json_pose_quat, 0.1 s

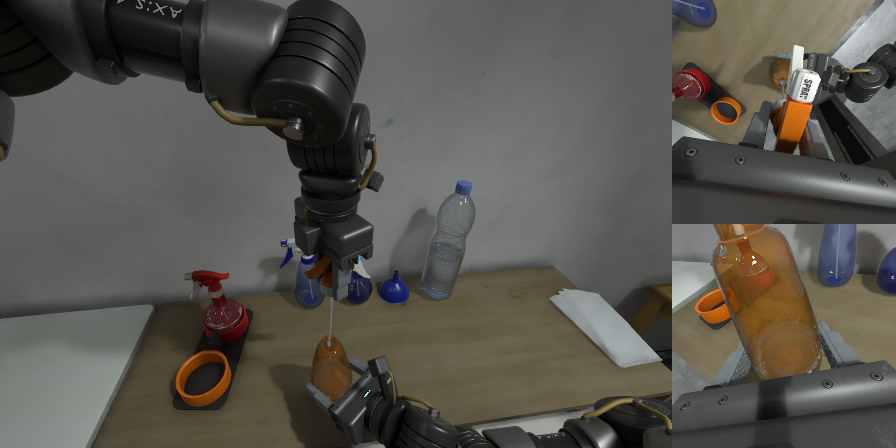R 426 49 79, 60 71 -37, 76 -65 0, 75. L 426 43 329, -1 0 -100, -77 -64 1, 32. Camera 129 8 630, 83 8 -56, 10 -100 0
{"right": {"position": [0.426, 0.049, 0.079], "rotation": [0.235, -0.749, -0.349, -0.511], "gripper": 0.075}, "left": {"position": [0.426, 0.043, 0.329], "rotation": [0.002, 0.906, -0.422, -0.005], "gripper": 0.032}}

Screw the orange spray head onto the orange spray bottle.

{"right": {"position": [0.426, 0.049, 0.080], "rotation": [0.236, -0.749, -0.349, -0.511], "gripper": 0.071}, "left": {"position": [0.425, 0.045, 0.290], "rotation": [0.002, 0.906, -0.422, -0.004], "gripper": 0.000}}
